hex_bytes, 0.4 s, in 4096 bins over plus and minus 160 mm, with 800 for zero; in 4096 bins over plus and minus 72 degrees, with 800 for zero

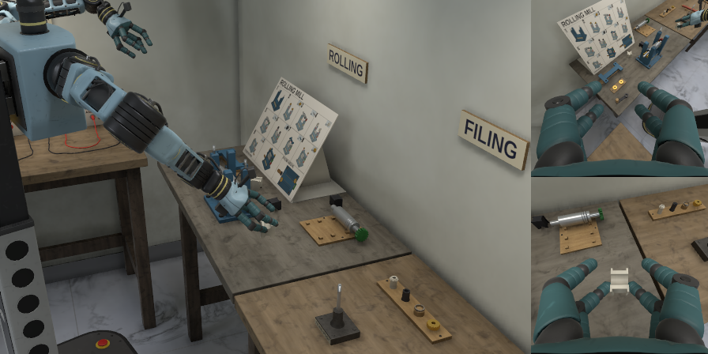R 0 758 1324, 76 64 7, 9 -1 -100, 57, tips 19 -37 131, 19 37 131, -19 19 130, -19 -19 130. L -413 492 1990, 70 64 -32, -41 0 -91, 47, tips 19 32 131, 19 -31 131, -19 -31 131, -19 31 131. Base. Camera 1681, 0 44 90, 100 0 0

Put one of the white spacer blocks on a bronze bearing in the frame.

A2F42D6938468127BF7A48008008008008008008008008008008008008007FC803800800800950800800800800800800800800800800800800800800800
